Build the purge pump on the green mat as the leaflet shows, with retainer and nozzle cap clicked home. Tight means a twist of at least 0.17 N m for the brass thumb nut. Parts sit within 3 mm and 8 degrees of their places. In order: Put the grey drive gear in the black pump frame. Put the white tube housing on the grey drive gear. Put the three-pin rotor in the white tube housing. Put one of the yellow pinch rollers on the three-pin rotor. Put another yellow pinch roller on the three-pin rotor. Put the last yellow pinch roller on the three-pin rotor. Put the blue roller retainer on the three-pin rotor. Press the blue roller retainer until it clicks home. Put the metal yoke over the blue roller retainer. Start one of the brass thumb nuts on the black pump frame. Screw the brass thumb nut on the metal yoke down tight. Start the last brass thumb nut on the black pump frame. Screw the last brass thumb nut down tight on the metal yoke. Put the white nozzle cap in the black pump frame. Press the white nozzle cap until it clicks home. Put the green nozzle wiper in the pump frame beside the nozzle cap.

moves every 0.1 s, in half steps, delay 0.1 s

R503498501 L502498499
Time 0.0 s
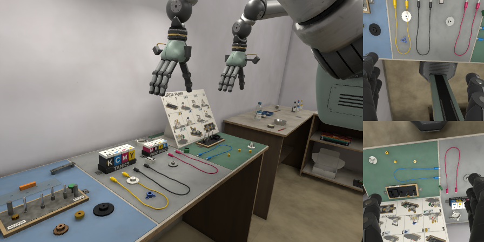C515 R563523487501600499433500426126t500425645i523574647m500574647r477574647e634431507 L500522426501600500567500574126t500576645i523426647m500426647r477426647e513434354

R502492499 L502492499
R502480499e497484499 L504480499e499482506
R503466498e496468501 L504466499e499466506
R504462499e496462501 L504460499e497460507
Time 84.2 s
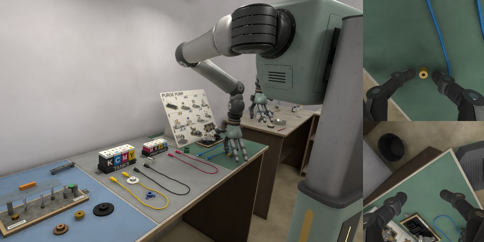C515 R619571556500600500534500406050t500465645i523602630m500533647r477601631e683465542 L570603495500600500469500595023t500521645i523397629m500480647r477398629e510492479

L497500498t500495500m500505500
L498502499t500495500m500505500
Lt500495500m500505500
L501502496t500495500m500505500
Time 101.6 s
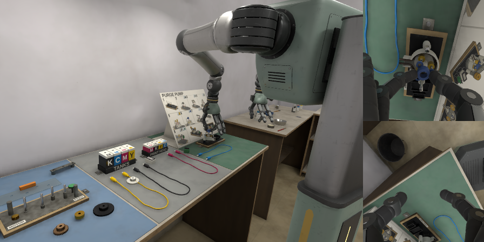C515 R619571556500600500534500406050t500465645i523603629m500533647r477601631e683465542 L549585534500600499420501561016t500517645i523416643m500484646r477421645e510480480

L498496496504506505500
L498496496504508508500
L501496496504508508500
L501496496502506507500
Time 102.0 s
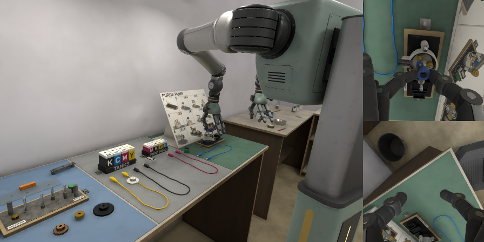C515 R619571556500600500534500406050t500465645i523603629m500533647r477601631e683465542 L549585534496600502423496564016t500517645i523416643m500484646r477421645e511479481

L500498497502502504500
hold
L500498497
hold
hold
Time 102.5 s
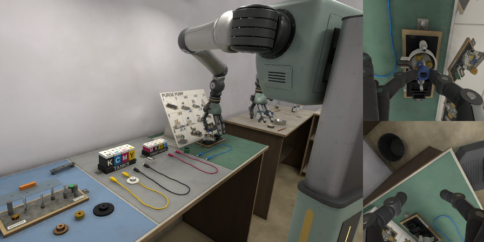C515 R619571556500600500534500406050t500465645i523603629m500533647r477601631e683465542 L549585534494600503424494565016t500517645i523416643m500484646r477421645e512479481

hold
L498498496
hold
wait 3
L501500498501502498500
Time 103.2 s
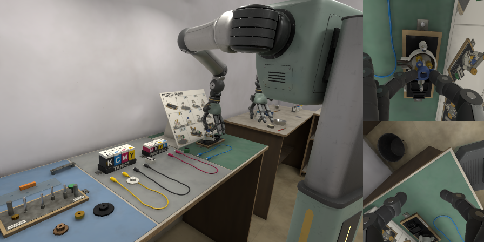C515 R619571556500600500534500406050t500465645i523603629m500533647r477601631e683465542 L548585534494600503424494565016t500517645i523416643m500484646r477421645e511479481

L501504498
L501506496
L501508496
L500508497t500493498m500508498r500501500
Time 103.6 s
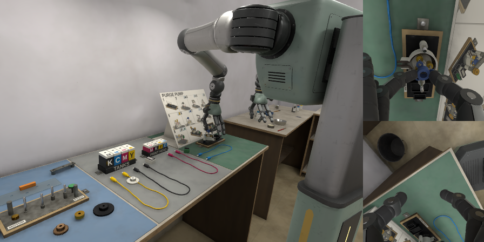C515 R619571556500600500534500406050t500465645i523603629m500533647r477601631e683465542 L549586534495600503425494566016t500517645i523416643m500484646r477421645e511480481

L500508497
L500508497
L500508497
L500508497
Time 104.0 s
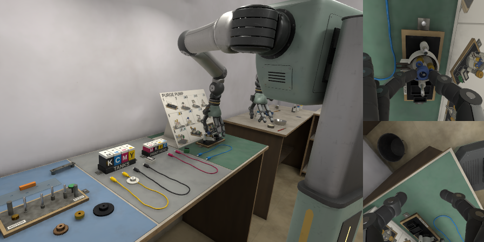C515 R619571556500600500534500406050t500465645i523603629m500533647r477601631e683465542 L549588534495600503425494566015t500516645i523416643m500483647r477422645e512481481

L500498497
hold
hold
hold
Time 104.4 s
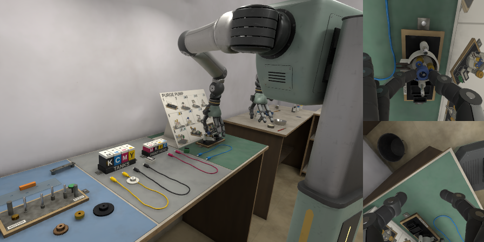C515 R619572556500600500534500406050t500465645i523603629m500533647r477601631e683465542 L549588534495600503425494566015t500516645i523416643m500483647r477422645e512481481

hold
hold
L500494497
L500492497
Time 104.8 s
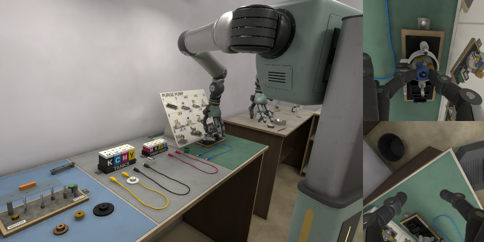C515 R619571556500600500534500406050t500465645i523603629m500533647r477601631e683465542 L549588534495600503425494566015t500516645i523416643m500483647r477422645e512481481

L500492497
hold
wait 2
L497498498
L496500499497498498500
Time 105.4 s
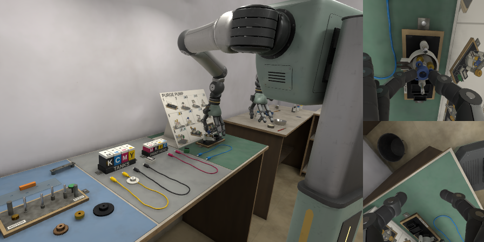C515 R619571556500600500534500406050t500465645i523603629m500533647r477601631e683465542 L549587534495600503425494566015t500516645i523416643m500483647r477422645e512480481

L496500502495498496500
hold
L500500497
L499506494
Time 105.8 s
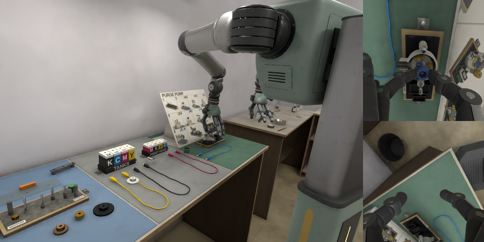C515 R619571556500600500534500406050t500465645i523603629m500533647r477601631e683465542 L548587534496600501424497565015t500516645i523416643m500483647r477422645e512481481

L498508496
L500508497t500495498m500510496
L500510497
L500510497
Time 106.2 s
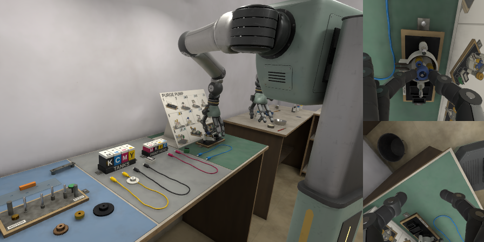C515 R619571556500600500534500406050t500465645i523603629m500533647r477601631e683465542 L548589534496600501424496565015t500516645i523416643m500483647r477422645e512482481

L500508497
hold
hold
hold
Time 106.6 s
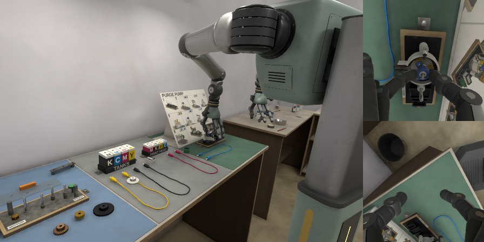C515 R619571556500600500534500406050t500465645i523603629m500533647r477601631e683465542 L548591534496600501424496565015t500517645i523416643m500484646r477422645e513483482

hold
L500500497500496500500
L500500497500492500500
L500498497501490498500
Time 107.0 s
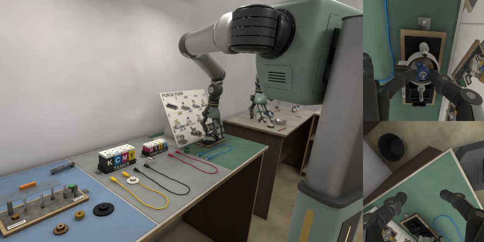C515 R619571556500600500534500406050t500465645i523603629m500533647r477601631e683465542 L548591534496600501423496564015t500517645i523416643m500484646r477422645e513483482

L500498497501492498500
L498500496500496500500
hold
hold
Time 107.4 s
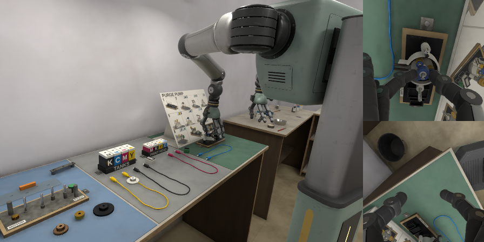C515 R619571556500600500534500406050t500465645i523603629m500533647r477601631e683465542 L548591534496600501420496560015t500517645i523416643m500484646r477422645e512484481

L500498497t500496499i500496498m500507498
Lt500499499i500499499m500502499
Lt500501500i500501500m500499500
L500496497i500501501
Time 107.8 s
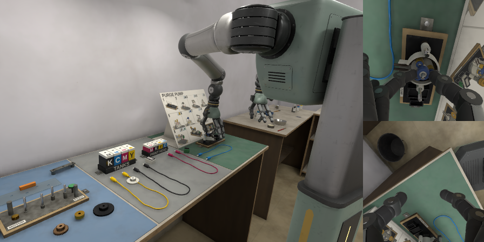C515 R619571556500600500534500406050t500465645i523603629m500533647r477601631e683465542 L548590534496600501420496560017t500518644i523416643m500483647r477422645e513484481

L500494497501510498500t500501500
L500494497500520497500t500501500m500499500
L498492496498530496500t500504500i500497499m500497500r500495498
L498490496498536496500
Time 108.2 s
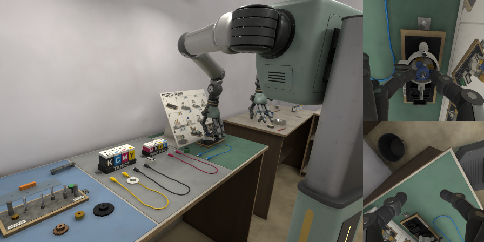C515 R619571556500600500534500406050t500465645i523603629m500533647r477601631e683465542 L548590534498600501427498568020t500519645i523415643m500482647r477422645e512483481

L498492496500532497500i500494496r500491495
L500494497498524499500i500490493r500486492
Lt500501500i500492495r500487491
Li500489492r500488491
